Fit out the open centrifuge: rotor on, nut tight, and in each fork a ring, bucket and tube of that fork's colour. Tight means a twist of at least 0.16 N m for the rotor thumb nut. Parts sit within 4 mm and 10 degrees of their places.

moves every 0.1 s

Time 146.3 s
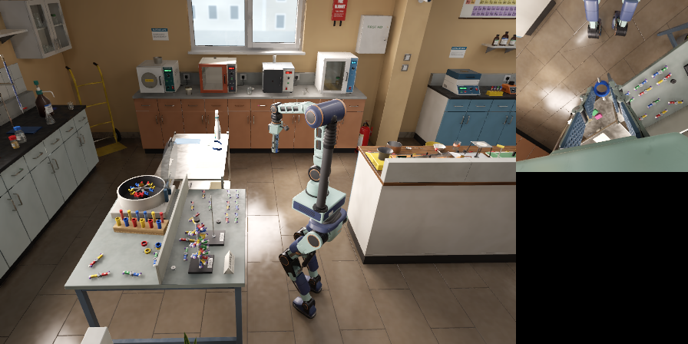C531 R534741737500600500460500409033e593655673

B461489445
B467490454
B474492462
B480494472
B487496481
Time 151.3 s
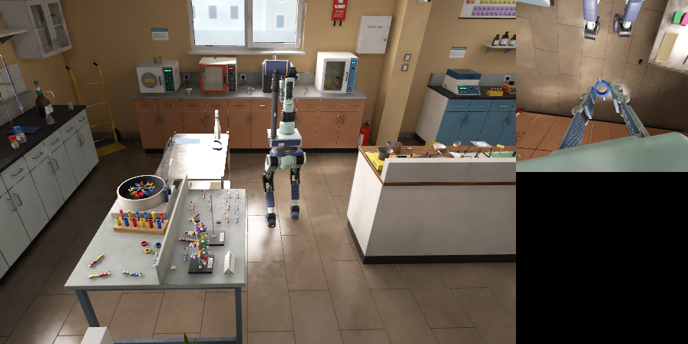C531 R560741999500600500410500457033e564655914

B537494489
B533495490
B529495491
B525496492
B521496494
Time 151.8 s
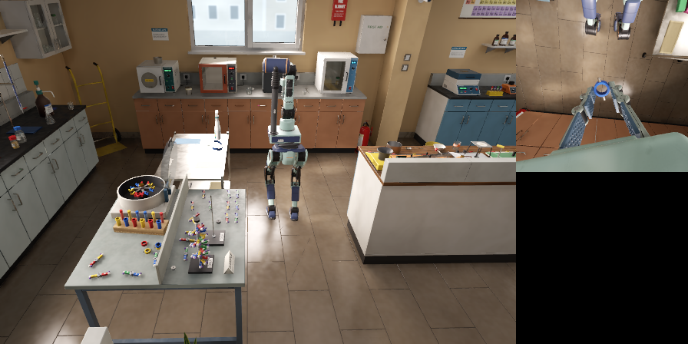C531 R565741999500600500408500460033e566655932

B517497495
B512498497
B507499498
hold
hold
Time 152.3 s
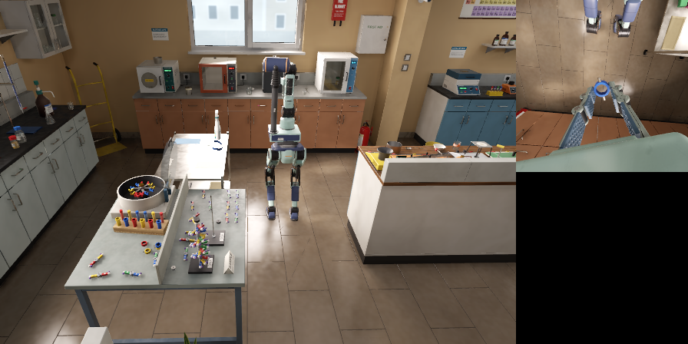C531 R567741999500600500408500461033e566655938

hold
hold
hold
hold
B503500502
B507500505
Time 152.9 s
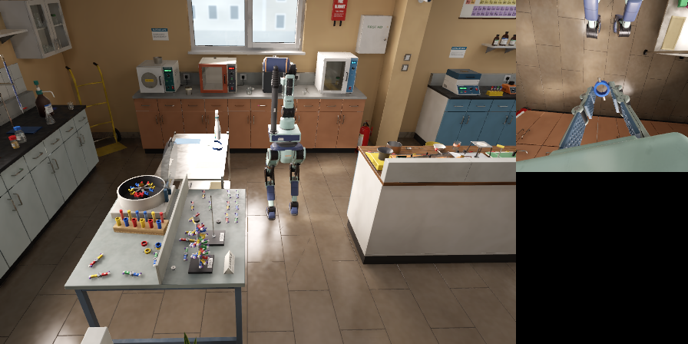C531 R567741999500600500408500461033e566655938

B511500508
B514499511
B518499514
B521500516
B525500519
